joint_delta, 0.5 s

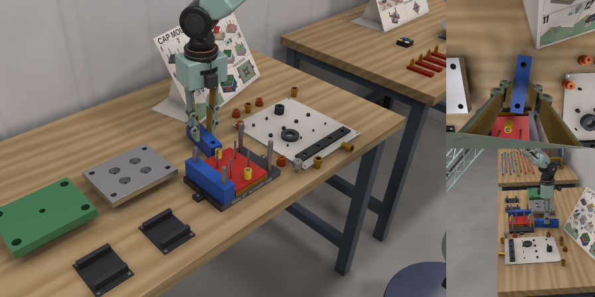R joints 58 46 87 0 47 42, 496 -740 51, 0 0 -100, -98 18 0, 37. Torso joints 56. Camera 1166 99 780, -53 -60 -60, -75 66 0

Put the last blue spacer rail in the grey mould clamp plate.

R499489496499516501489
